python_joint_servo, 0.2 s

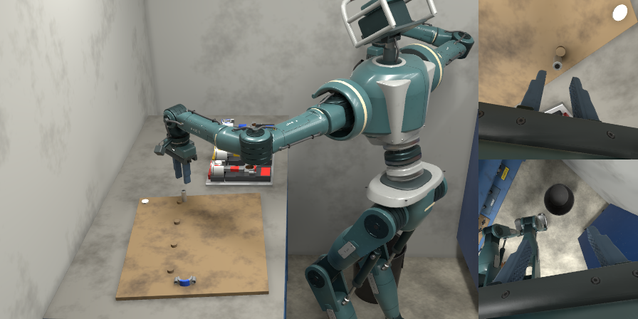R joints 113 92 -93 130 102 -106 40, 292 -370 183, 0 -1 -100, 0 -100 1, 80. L joints 79 87 -77 86 90 -91 84, 386 559 99, 0 -1 -100, 100 -9 0, 35. Torso joints 387. Base. Camera -884 1530 1025, 63 -61 -48, -71 -71 -4
right.servo_j([1.976, 1.602, -1.624, 2.272, 1.789, -1.848, 0.703])
right.gripper.move(0.080)
left.servo_j([1.376, 1.517, -1.349, 1.506, 1.568, -1.597, 1.472])
left.gripper.move(0.035)
torso.move(0.387)
base.move(0.000, 0.000, 0.000)

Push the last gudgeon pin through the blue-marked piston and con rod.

left.servo_j([1.355, 1.520, -1.362, 1.499, 1.561, -1.567, 1.463])
